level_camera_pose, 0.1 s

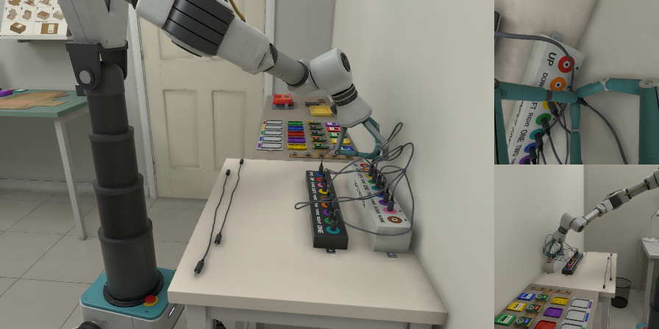R 349 348 857, 51 86 1, 84 -50 -19, 5, tips 0 -6 162, 8 1 169, -11 4 168. Base. Camera 426, 0 38 93, 100 0 0
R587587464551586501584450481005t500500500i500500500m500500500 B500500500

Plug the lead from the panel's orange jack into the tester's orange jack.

R587587464552586502584450481000t500501500i486495491m513494493
